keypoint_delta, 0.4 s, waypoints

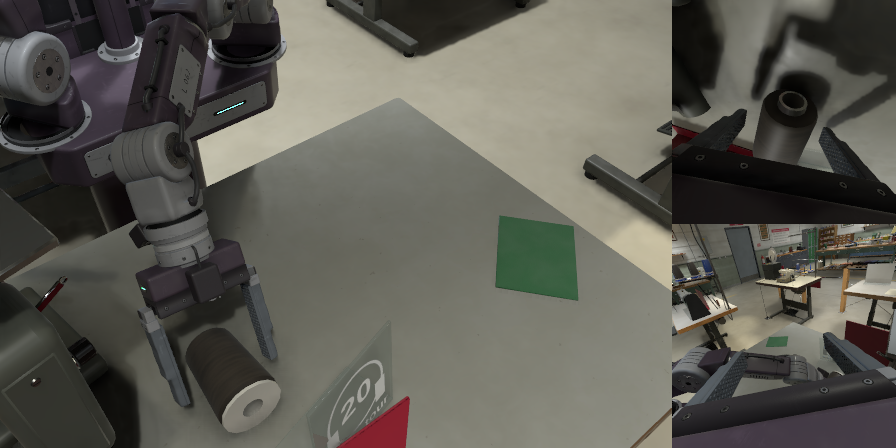R -310 274 531, 95 31 -4, -2 -7 -100, 110. L -133 653 382, 25 82 -51, 80 12 59, 105. Camera 686, 0 73 69, 100 1 0

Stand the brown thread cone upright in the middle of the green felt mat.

R500500500500500500500500500 L500501498462494473539506529
